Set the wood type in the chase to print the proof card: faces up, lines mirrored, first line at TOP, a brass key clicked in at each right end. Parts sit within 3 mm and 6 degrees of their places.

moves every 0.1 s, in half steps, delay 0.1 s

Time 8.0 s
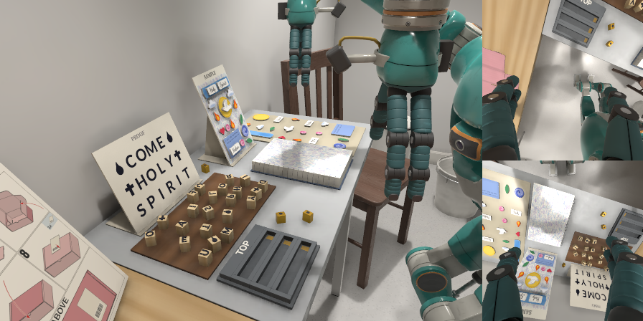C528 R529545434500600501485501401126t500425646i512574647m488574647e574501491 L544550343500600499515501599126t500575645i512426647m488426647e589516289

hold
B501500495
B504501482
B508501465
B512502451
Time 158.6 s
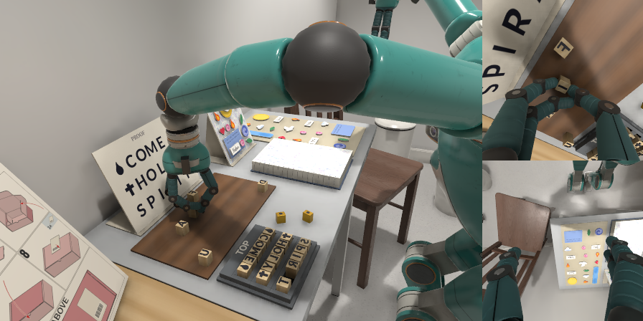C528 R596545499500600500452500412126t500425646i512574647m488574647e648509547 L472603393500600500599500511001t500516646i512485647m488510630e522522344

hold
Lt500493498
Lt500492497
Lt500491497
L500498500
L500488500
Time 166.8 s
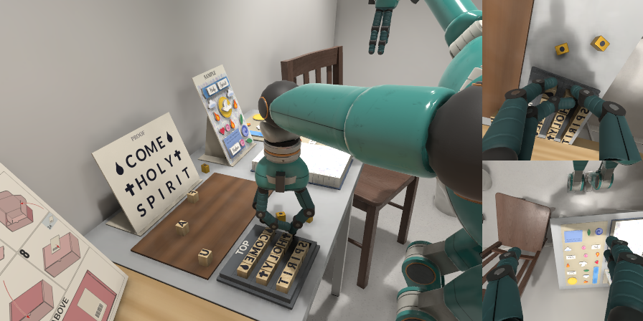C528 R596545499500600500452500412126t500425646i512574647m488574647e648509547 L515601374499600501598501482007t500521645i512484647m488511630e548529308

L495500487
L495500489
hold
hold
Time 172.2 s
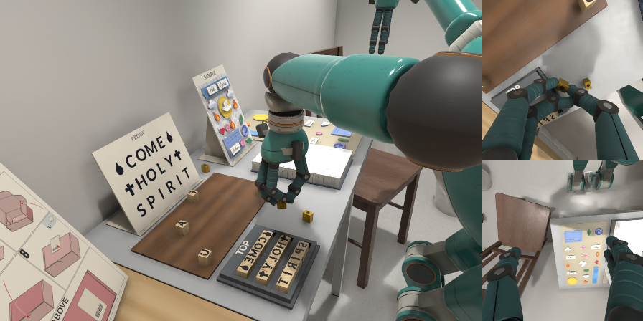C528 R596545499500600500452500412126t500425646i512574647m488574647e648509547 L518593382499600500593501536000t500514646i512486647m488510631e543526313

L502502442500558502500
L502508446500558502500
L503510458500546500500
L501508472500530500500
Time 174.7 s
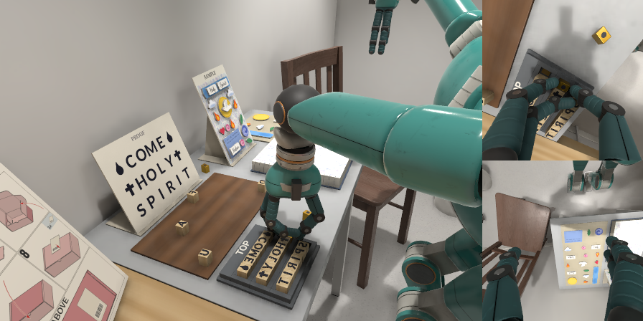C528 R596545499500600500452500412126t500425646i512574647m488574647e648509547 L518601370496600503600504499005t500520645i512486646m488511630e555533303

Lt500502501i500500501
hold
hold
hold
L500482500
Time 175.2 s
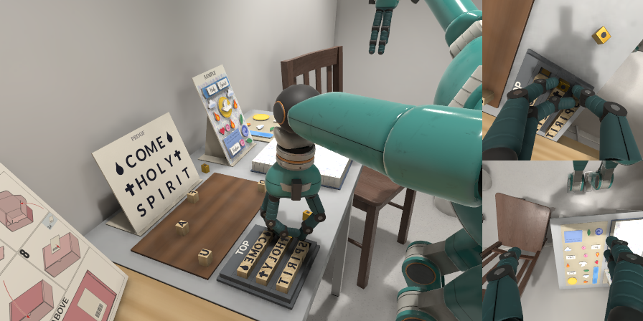C528 R596545499500600500452500412126t500425646i512574647m488574647e648509547 L518601370496600503600504499008t500523646i512486647m488511630e555533303

L505466507500504500500
L526474539498522498500t500499500
L546494573496540496500t500498500
L551510584494546497500
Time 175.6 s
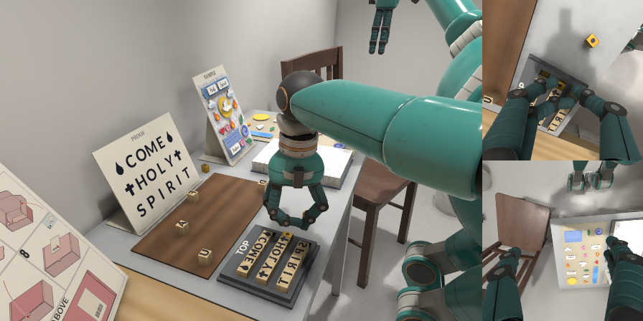C528 R596545499500600500452500412126t500425646i512574647m488574647e648509547 L522596376497600503599504487007t500523646i512486647m488511630e550530307

L546518573496542498500
L528514541498524498500t500499500
L511504513500508498500
hold
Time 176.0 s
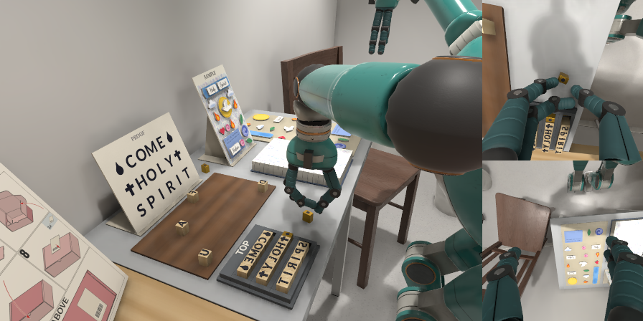C528 R596545499501600500452500412126t500425646i512574647m488574647e648509547 L530599388499600500593501463006t500521645i512486647m488511630e540525315

hold
L498500500t500498500i500497499
hold
hold
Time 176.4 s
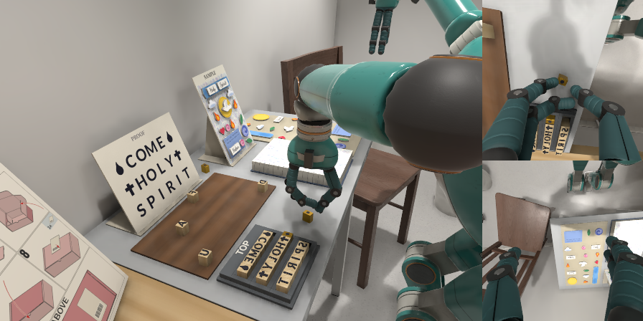C528 R596545499500600500452500412126t500425646i512574647m488574647e648509547 L530599388499600501593501463005t500520645i512485647m488511630e541525315

Li500496500
hold
hold
hold
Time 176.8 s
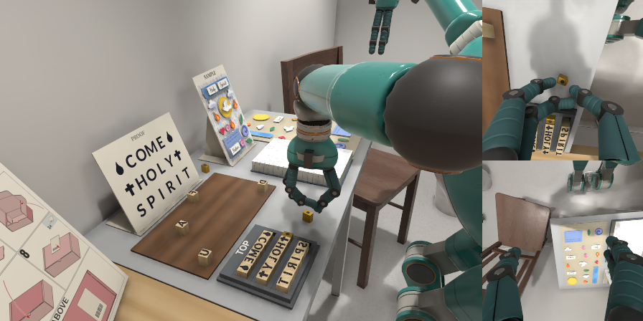C528 R596545499500600500452500412126t500425646i512574647m488574647e648509547 L530599388499600501593501463006t500519645i512481647m488511630e541526315

hold
hold
L502512498
L502522498
L502526498
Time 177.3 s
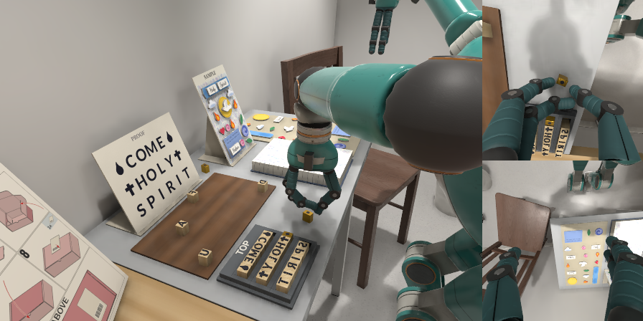C528 R596545499500600500452500412126t500425646i512574647m488574647e648509547 L530601388499600501593501463006t500519645i512480647m488511630e540526315

L500522498
L500512500
L500504500
hold
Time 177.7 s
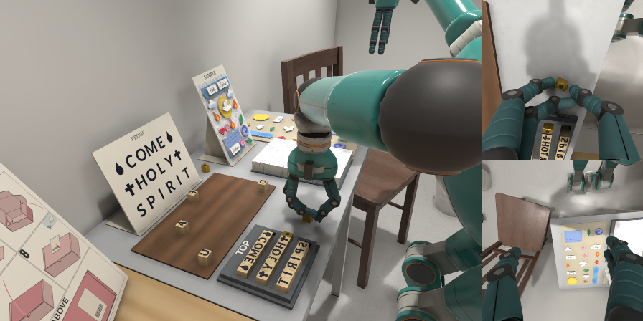C528 R596545499500600500452500412126t500425646i512574647m488574647e648509547 L531604387499600501593501463006t500519645i512480647m488511630e540526316

hold
Lt500496501i500503501
Li500504500
Lt500495500i500504500
Lt500496499i500505499
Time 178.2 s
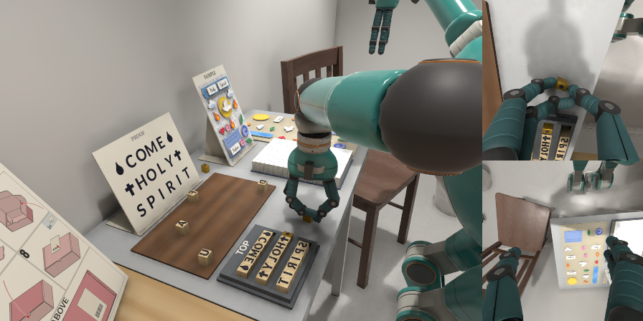C528 R596545499500600500452500412126t500425646i512574647m488574647e648509547 L531604387499600501593501463002t500516647i512483647m488510630e540526316

Li500505499
Lt500497499i500505499
Lt500495498i500505498
Lt500492497
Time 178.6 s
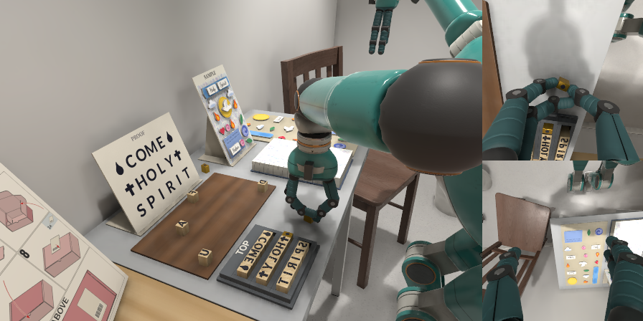C528 R596545499500600500452500412126t500425646i512574647m488574647e648509547 L531604387499600501593501463001t500516646i512485647m488510630e540526316

hold
Lt500492497
Lt500492497i500505499
Lt500492497
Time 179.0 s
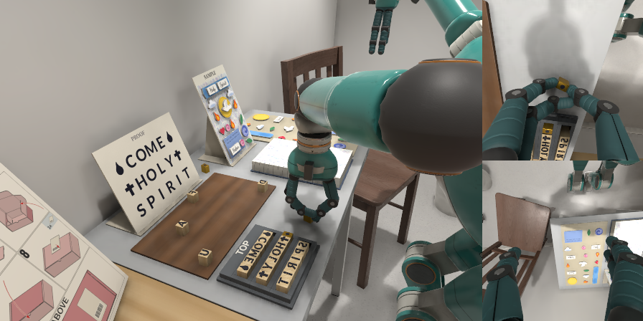C528 R596545499500600500452500412126t500425646i512574647m488574647e648509547 L531604387499600501593501463000t500514646i512485647m488509631e540526316

L500498500
L500486500
L500472502
L502456500
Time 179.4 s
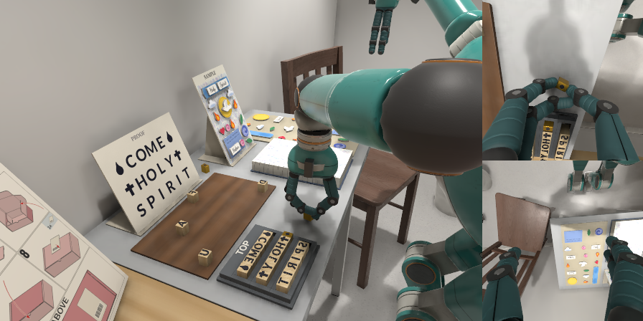C528 R596545499501600500452500412126t500425646i512574647m488574647e648509547 L531601387499600501593501463000t500514646i512484647m488509631e541526315

L498450498
L487464491500494500500
L474484481500490500500
L457494467502484502500
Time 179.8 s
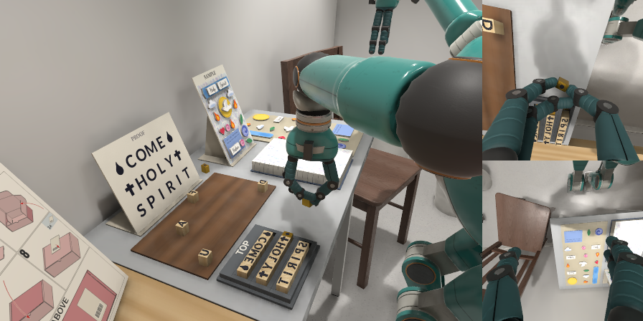C528 R596545499500600500452500412126t500425646i512574647m488574647e648509547 L528594385499600501594501467000t500514646i512484647m488509631e543526313

L444498458502480502500
L438502455502478502500
L440508457502478502500
L453510467500484502500
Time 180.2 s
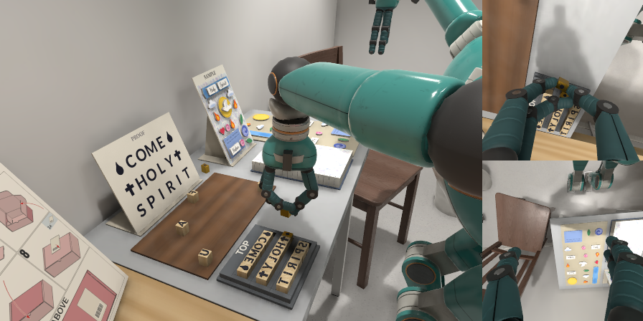C528 R596545499500600500452500412126t500425646i512574647m488574647e648509547 L515594376497600502598503483000t500514646i512484647m488509631e548529308

L470508479500490502500e503508494
L485504490e503510494
L496500498500498502500
hold
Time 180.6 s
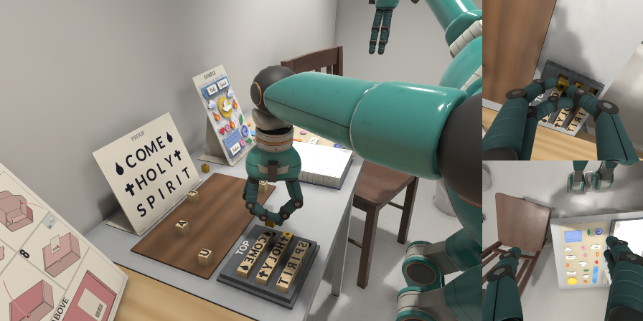C528 R596545499500600500452500412126t500425646i512574647m488574647e648509547 L511595373496600502599504487000t500514646i512484647m488509631e549530307

hold
L500514500504494502500
L500526500506488503500
L500528498504490502500
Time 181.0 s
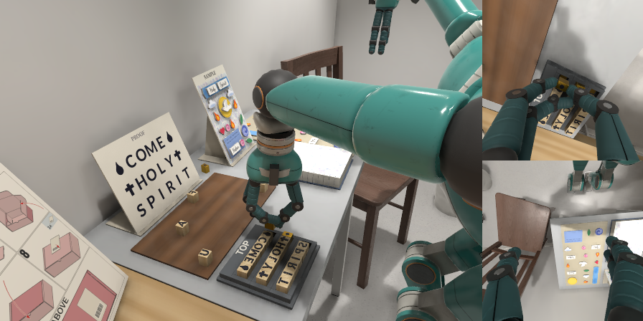C528 R596545499500600500452500412126t500425646i512574647m488574647e648509547 L511598373495600504600505492000t500514646i512484647m488509631e550531307

L500524498
L500514500
hold
Lt500494498
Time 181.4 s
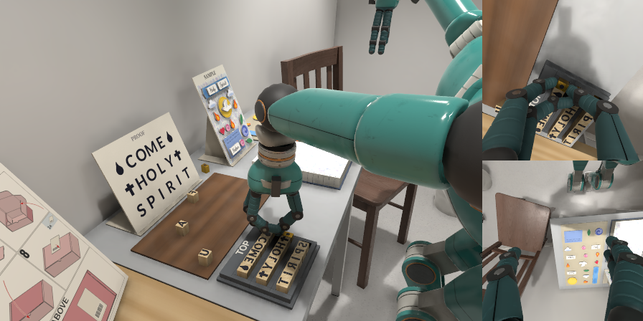C528 R596545499500600500452500412126t500425646i512574647m488574647e648509547 L511601373494600505600506494000t500513646i512484647m488509631e550531307

hold
hold
hold
Lt500499500i500497500
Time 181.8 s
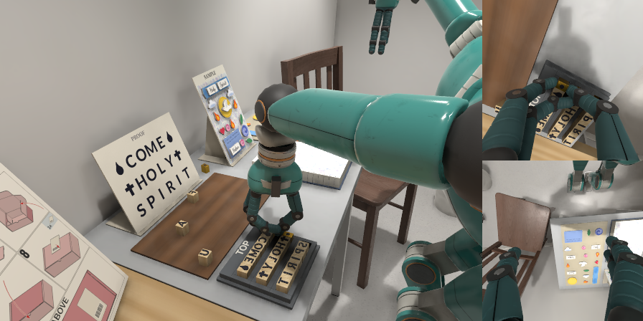C528 R596545499500600500452500412126t500425646i512574647m488574647e648509547 L511601373494600505600506494000t500514646i512484647m488509631e550531307

Lt500499500i500497499
Lt500499500
Lt500499500i500497499
L502502500i500496501
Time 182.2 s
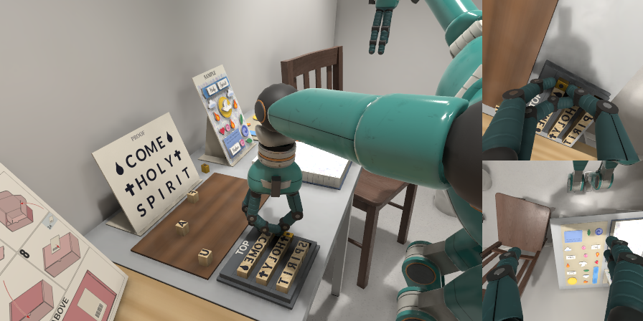C528 R596545499500600500452500412126t500425646i512574647m488574647e648509547 L511601373494600505600506494002t500514646i512481647m488509631e550531307

Li500496501
hold
Li500499500
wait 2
L500482500
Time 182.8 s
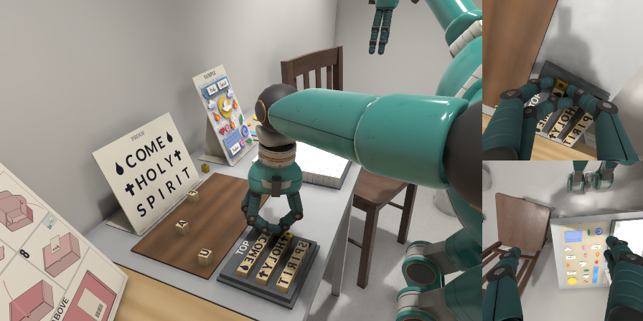C528 R596545499500600500452500412126t500425646i512574647m488574647e648509547 L511601373494600505600506494003t500513646i512478647m488509631e550531307

L500464502500496500500
L492472517500482500500t500499499
L482488534498464498500
L470498553498442496500
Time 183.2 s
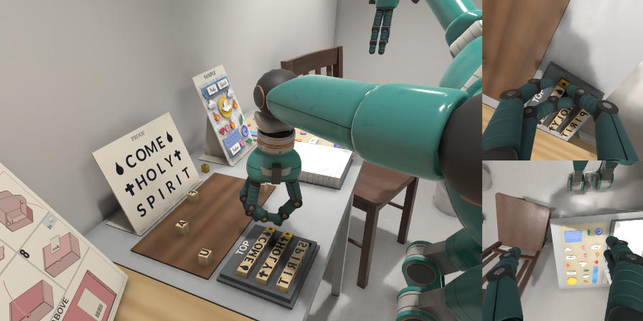C528 R596545499500600500452500412126t500425646i512574647m488574647e648509547 L509596377494600503600505508004t500515646i512478647m488509631e546528310

L465500567498424496500
L462500572500418496500i500500499
L462498574503416494500e445466579
L462500572503416494500
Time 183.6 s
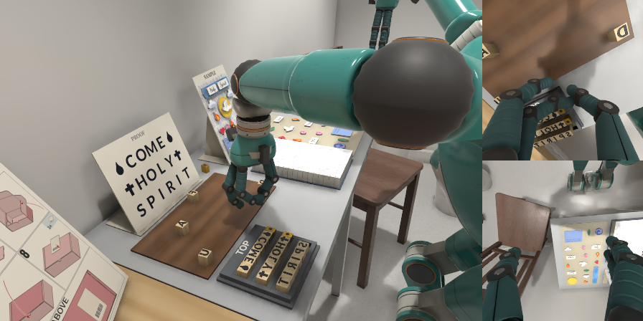C528 R596545499500600500452500412126t500425646i512574647m488574647e648509547 L501596392498600500577501563004t500515646i512478647m488510631e533521326

L462500572502416496500i500499500
L464504571502416496500
L464502573504416496500e470486573
L462502570504418496500e476486572
